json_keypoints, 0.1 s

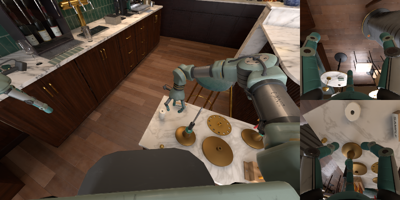R 516 -182 180, -20 4 -98, 24 -97 -9, 60, tips 0 -38 146, 33 19 147, -33 19 147. L 334 400 460, 0 0 -100, 0 -100 0, 142, tips 0 82 147, 71 -41 147, -71 -41 147. Base. Camera 103 -3 760, 64 -4 -76, -6 -100 0
{"right": {"points": [539.5, -187.2, 297.3, 506.3, -143.2, 183.5, 525.4, -220.5, 176.1], "thumb": [0.0, -38.0, 146.4], "index": [32.7, 18.9, 146.6], "middle": [-33.1, 18.8, 146.8]}, "left": {"points": [334.2, 400.3, 580.0, 334.1, 319.2, 460.0, 334.1, 481.3, 460.0], "thumb": [0.0, 82.0, 146.6], "index": [71.1, -41.0, 146.5], "middle": [-71.1, -41.0, 146.5]}, "base": [0.0, 0.0, 0.000]}

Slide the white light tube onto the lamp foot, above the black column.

{"right": {"points": [559.0, -137.8, 272.2, 546.0, -97.0, 153.2, 561.7, -175.2, 151.4], "thumb": [0.0, -37.5, 146.4], "index": [32.9, 19.3, 146.5], "middle": [-33.2, 18.7, 146.8]}, "base": [0.1, 0.2, 0.000]}
